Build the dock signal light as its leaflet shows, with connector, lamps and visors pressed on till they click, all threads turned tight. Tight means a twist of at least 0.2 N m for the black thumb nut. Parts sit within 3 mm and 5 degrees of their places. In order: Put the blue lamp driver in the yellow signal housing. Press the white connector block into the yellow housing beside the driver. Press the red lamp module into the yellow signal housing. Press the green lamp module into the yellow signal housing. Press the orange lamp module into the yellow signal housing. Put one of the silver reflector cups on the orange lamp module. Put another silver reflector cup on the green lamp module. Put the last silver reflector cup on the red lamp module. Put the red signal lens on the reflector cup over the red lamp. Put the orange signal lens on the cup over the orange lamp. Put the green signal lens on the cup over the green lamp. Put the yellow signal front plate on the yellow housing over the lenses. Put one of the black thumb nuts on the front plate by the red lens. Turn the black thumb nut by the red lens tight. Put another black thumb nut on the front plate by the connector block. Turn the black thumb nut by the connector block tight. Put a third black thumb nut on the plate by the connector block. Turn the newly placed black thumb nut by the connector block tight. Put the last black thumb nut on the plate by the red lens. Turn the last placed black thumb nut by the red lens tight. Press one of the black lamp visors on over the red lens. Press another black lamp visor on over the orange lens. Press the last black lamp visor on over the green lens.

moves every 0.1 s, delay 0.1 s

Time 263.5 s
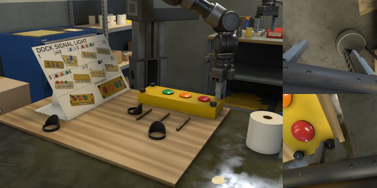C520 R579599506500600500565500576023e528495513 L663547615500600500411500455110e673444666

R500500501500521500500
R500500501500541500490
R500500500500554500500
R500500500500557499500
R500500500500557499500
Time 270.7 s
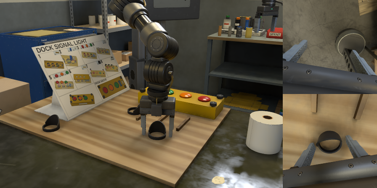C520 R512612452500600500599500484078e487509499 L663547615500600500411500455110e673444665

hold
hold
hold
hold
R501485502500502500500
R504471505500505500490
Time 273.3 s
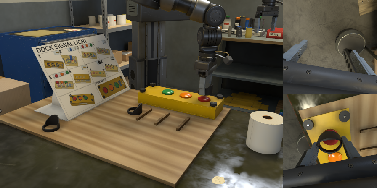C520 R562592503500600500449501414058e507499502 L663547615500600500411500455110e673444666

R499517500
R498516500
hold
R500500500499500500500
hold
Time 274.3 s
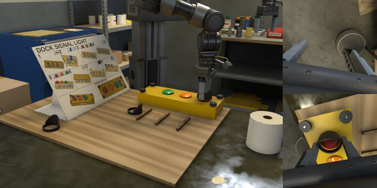C520 R562598503500600500449500414058e507503503 L663547615500600500411500455110e673444666

R500513500
R499510500
hold
R499510499
hold
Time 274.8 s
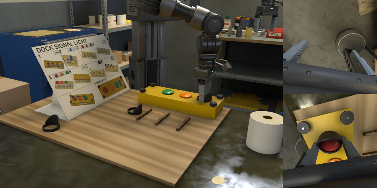C520 R562599503500600500449500414058e508504503 L663547615500600500411500455110e673445666

hold
R499505499
R499501499
R499500499
R500499499
hold
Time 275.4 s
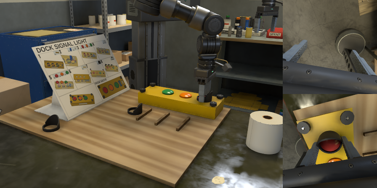C520 R562599503500600500449500414058e507504503 L663547615500600500411500455110e673445666

hold
hold
R500499499500500500510
R500499499500500500508
hold
hold
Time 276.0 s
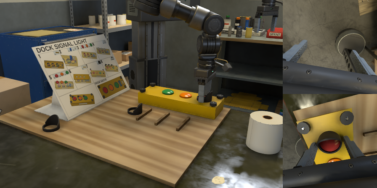C520 R562599503500600500449500414066e507504503 L663547615500600500411500455110e673444666

hold
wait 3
R499485500
R498471500
R490461497500496500500e488469491
R477465494500492501500e480464489
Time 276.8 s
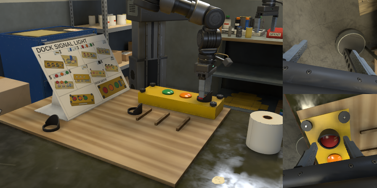C520 R561590503500600499451500413066e505498501 L663547615500600500411500455110e673444666

R459476489500486500500e464468485
R444489485501481500500e448479485
R433498482501477500500
R431502481501476500500
R431504482500476500500
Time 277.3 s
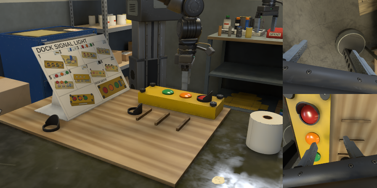C520 R535584496501600500480500402066e481488495 L663547615500600500411500455110e673444666

R430503482500476501512
R430503482500475501500
R430503481500475501500
R429504481500475500500
R429504481500475500500
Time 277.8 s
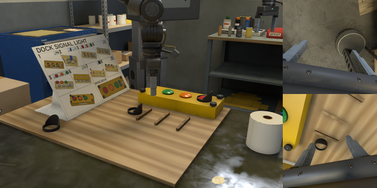C520 R502586487500600500521500402078e450487498 L663547615500600500411500455110e673444666

R430504481500475500500
R430503481500475500500e450495520
R430503481500475500500
R431503481499475500500e456501523
R430504481499475501500e461506524
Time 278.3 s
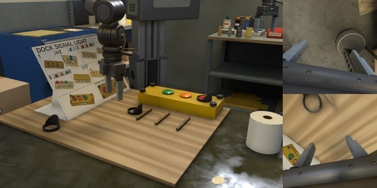C520 R468588479501600500558500419078e425486508 L663547615500600500411500455110e673444665

R430503481499475501500e466504522
R430503481500475500500e473501520
R430503481500475500500e477505518
R433503482500476500500
R437503484499478501500
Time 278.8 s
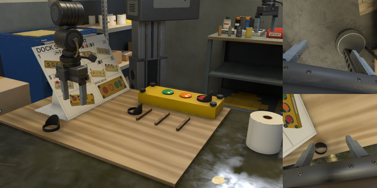C520 R435589470501600500586500448078e412488517 L663547615500600500411500455110e673444666

R449503487499482501500
R465502490499487501500
R482500494500492500500
hold
hold
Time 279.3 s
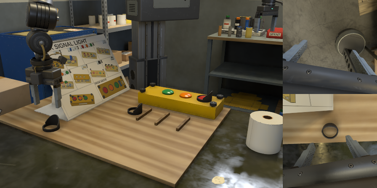C520 R419590466501600500594500466078e411489518 L663547615500600500411500455110e673444666

hold
hold
R501510500500496500500
R502520501500493500500
R501530501500493500500
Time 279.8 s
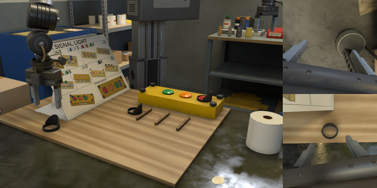C520 R419594466500600500596500471078e412490517 L663547615500600500411500455110e673444666

R501534500
R500535500e510523495
R500533501
R500526501
R500519500
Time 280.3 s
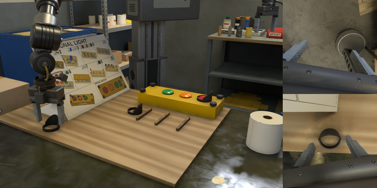C520 R419609466500600500596500474078e417500514 L663547615500600500411500455110e673444666

R500510500
hold
R500500500
R500500500500500500473
hold
R500500500
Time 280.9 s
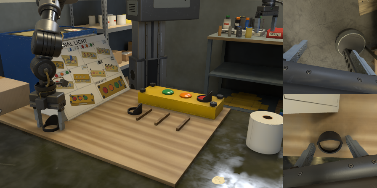C520 R419612466501600500596500473072e418502514 L663547615500600500411500455110e673444665

hold
hold
hold
hold
R500500500500500500490
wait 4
R506488499500502500500
R516477497500505500500
R536476496500513500500
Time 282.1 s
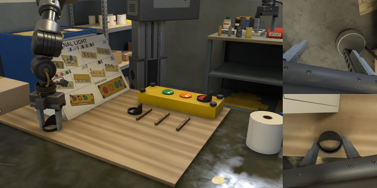C520 R421609466501600500596499472057e417499514 L663547615500600500411500455110e673444665

R555484499500520500500
R569490508500525500500
R570492518500526500500
R570493526501527500500
R568493530501526500500e518501489
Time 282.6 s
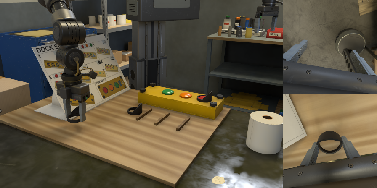C520 R448603469500600499580500441057e421498511 L663547615500600500411500455110e673444665

R568493532501527500500e521501488
R567493532500526500500e526503486
R568493532500527499500e531507485
R568493532501526499500e537508484
R568492533501527500500e544508483
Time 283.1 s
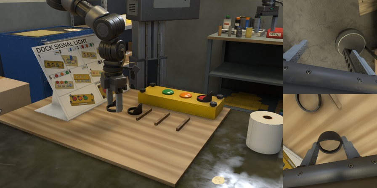C520 R481599484500600499548499412057e434500504 L663547615500600500411500455110e673444665

R568493533501526500500e551508483
R568493533500527500500e555508485
R568493532500527500500e561500486
R567492532500526500500e568491488
R567492532500526500500e571489492
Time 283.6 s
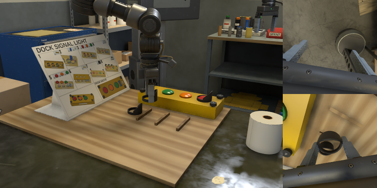C520 R514596499500600500506500400057e463501497 L663547615500600500411500455110e673444665

R564493532501525500500e571490498
R560494530501524500500e567493503
R548494523500520499500e551495505
R535496517500515499500
R519497509500508499500
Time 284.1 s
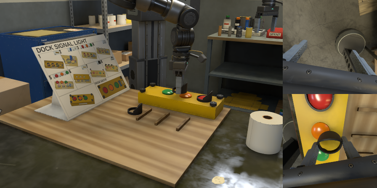C520 R542593512500600500469500405057e490498497 L663548615500600500411500455110e673444665

hold
hold
hold
hold
R500509500
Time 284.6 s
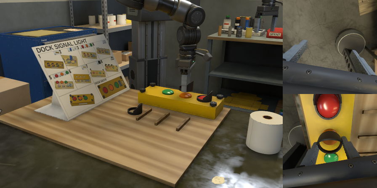C520 R545592514500600500464500407057e492499498 L663547615500600500411500455110e673444665

R500517499
R500516500500499500500
R500507499
R500501500
hold
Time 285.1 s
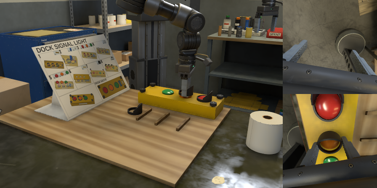C520 R545597513500600500465500406057e493502498 L663547615500600500411500455110e673444665

hold
R500504500
R499509500
R499513500
R500513500
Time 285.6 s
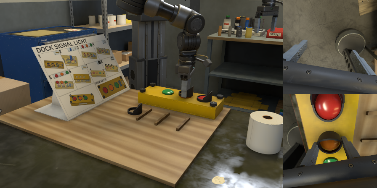C520 R545599514500600500465500406057e493504499 L663547615500600500411500455110e673444665

R500511500
hold
hold
hold
R500506500
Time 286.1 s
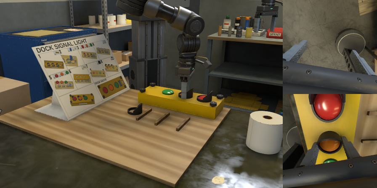C520 R545600514500600500465500406057e493504499 L663547615500600500411500455110e673444665

R500502500
R500500500
R500499500
hold
hold
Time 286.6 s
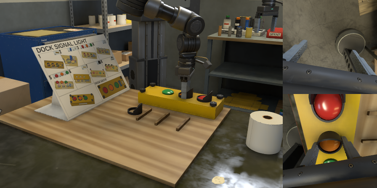C520 R545600514500600500465500406057e493504499 L663547615500600500411500455110e673444666

hold
R500499500500500500510
R500499500500500500508
hold
hold
hold
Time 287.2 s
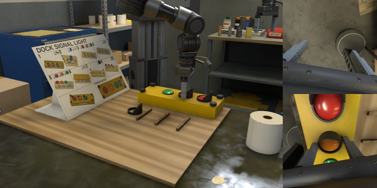C520 R545599514500600500465500406065e493504499 L663547615500600500411500455110e673444665

hold
R500485500
R498471500e498477496
R488462497500499500500e491462493
R474467494500497500500e478462492
R455480489500494500500e458475492
R441494485501492500512e442490494
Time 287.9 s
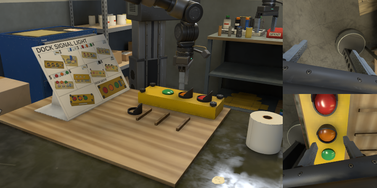C520 R539586512500600499468499405065e484490496 L663548615500600500411500455110e673444665

R430505482501491501500e431497497
R428509481500491500500e428500502
R430509483500491500500
R434508484500491500500
R446507487500493501500
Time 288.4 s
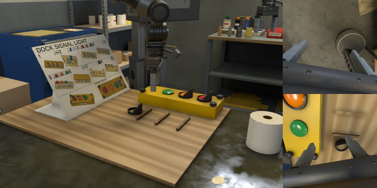C520 R507588504500600500482500402077e451490498 L663547615500600500411500455110e672445666

R460505490500495501500
R479503495500497500500
hold
R500500500
hold
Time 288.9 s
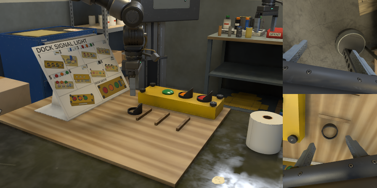C520 R493590501501600500489500401077e440491501 L663547615500600500411500455110e672445666

hold
R500511500
R499522500500501500500
R499532500
R500534500500501500500
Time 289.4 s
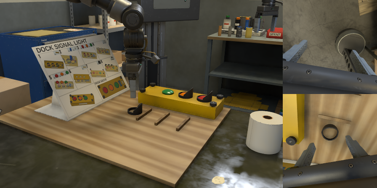C520 R493595501500600500488500401077e441495501 L663547615500600500411500455110e672445666

R500534500
R500531501
R500525500
R500518500
R500510500
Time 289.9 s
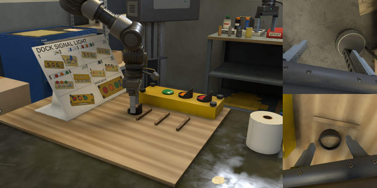C520 R493610501500600500487500401077e444504501 L663547615500600500411500455110e672445666

hold
hold
R500499500500500500473
hold
hold
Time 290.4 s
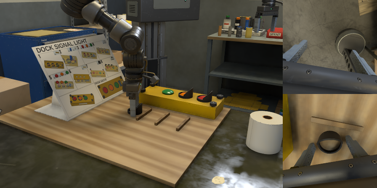C520 R493612501500600500487500401066e444505501 L663547615500600500411500455110e672445666

hold
hold
hold
R502486501500501500500e501490498
R505472504500501500490e501482497
R517461511500503500500e510478494
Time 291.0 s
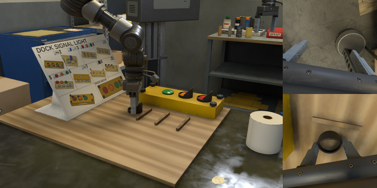C520 R493607501500600500486500401057e444501501 L663547615500600500411500455110e672445666

R530462521500506500500e525480491
R545470530500508500500
R553480535500510501500
R557488538501510501500
R554491536501510500500
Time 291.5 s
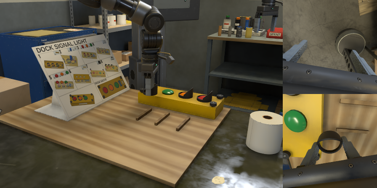C520 R514594515500600500474500404057e464497496 L663547615500600500411500455110e672445666

R544494530500508499500
R531496522500506499500e539499501
R517498512500504500500e524498501
hold
hold
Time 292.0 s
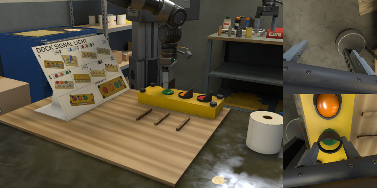C520 R528592524500600500465500406057e481497496 L663547615500600500411500455110e672445666

hold
hold
R500508501
R500516501500501500500
R499515501
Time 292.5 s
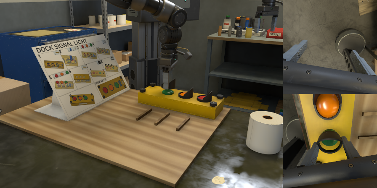C520 R528595524500600500464500407057e482499496 L663547615500600500411500455110e672445666

hold
R499501500
hold
hold
R501505500
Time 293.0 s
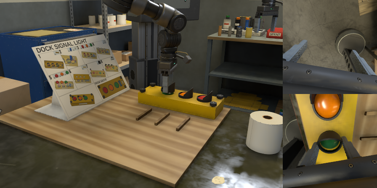C520 R528597524500600500464500407057e481501496 L663547615500600500411500455110e672445666

R501509499
R500513500
R499513500
hold
R499510501
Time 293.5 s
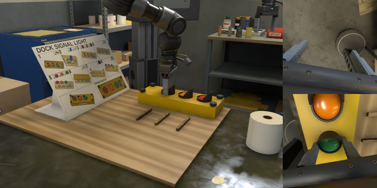C520 R528599524500600500464500407057e481503497 L663547615500600500411500455110e672445666

hold
hold
hold
R499506501
R499502501
R499500501
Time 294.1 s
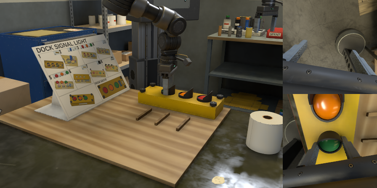C520 R528599524500600500464500407057e481503497 L663548615500600500411500455110e672445666

R499499501
hold
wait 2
R500499501500500500510
R500499501500500500508
hold
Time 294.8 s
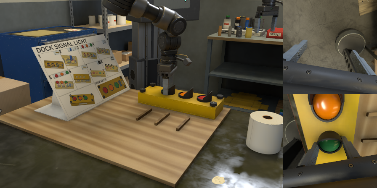C520 R528599524500600500464500407058e481503497 L663547615500600500411500455110e672445666

hold
hold
hold
R499484499
R499467500
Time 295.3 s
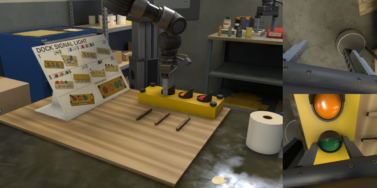C520 R528598524500600500464500407065e481502496 L663547615500600500411500455110e672445666

R501450501e504452496
R503444504e509442498 Le500499500
R512443513e519443502
R520449523e531449508
R525463528e539456511
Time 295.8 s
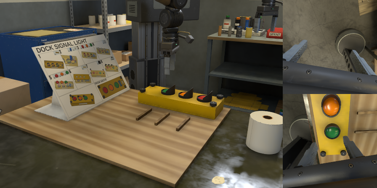C520 R532573528501600500464500407065e487478496 L663547615500600500411500455110e672445666

R523477525e538470513
R514490516
hold
R500500500
hold
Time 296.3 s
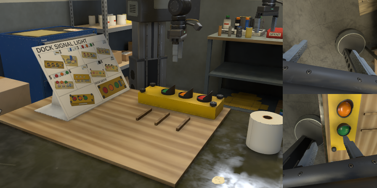C520 R538566535500600500464500407065e497470500 L663547615500600500411500455110e672445666

hold
hold
hold
hold
hold
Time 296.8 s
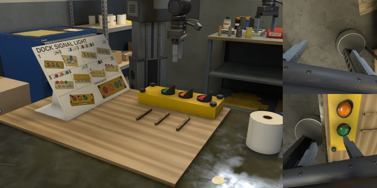C520 R538566535500600500464500407065e497470500 L663547615500600500411500455110e672445666

hold
hold
hold
hold
hold
hold
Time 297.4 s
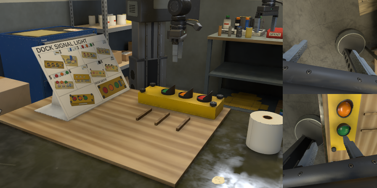C520 R538567535500600500464500407065e497470500 L663547615500600500411500455110e672445666

hold
hold
hold
hold
hold
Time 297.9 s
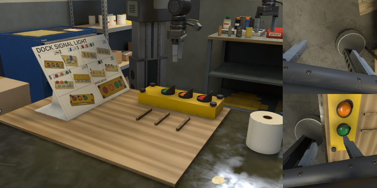C520 R538567535500600500464500407065e497470500 L663547615500600500411500455110e672445666

done
